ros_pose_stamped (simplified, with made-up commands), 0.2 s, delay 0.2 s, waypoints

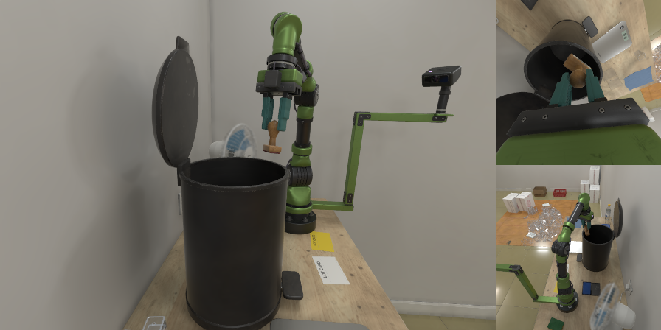R 356 -123 444, 16 -8 -98, 47 88 0, 30. Camera 945 -150 503, -96 -5 -26, -6 100 2
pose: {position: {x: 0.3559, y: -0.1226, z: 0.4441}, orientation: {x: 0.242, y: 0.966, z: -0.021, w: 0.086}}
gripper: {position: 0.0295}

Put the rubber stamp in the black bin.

pose: {position: {x: 0.4066, y: -0.2050, z: 0.4346}, orientation: {x: 0.242, y: 0.966, z: -0.023, w: 0.088}}
gripper: {position: 0.0000}
